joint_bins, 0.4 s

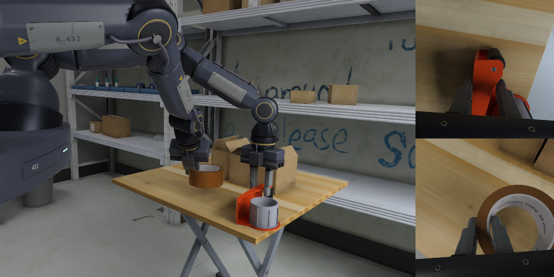R joints -27 91 21 63 -36 15 -23, 468 309 637, 11 60 -79, 98 -19 0, 19. L joints 9 81 19 44 -45 61 -115, 652 186 617, 0 -1 -100, 73 -68 0, 31. Torso joints 409. Camera 426 -624 905, 9 98 -18, 100 -9 3

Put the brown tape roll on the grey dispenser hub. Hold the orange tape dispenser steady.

171 93 141 177 122 136 102 0 128 128 128 128 128 128 128 0 128
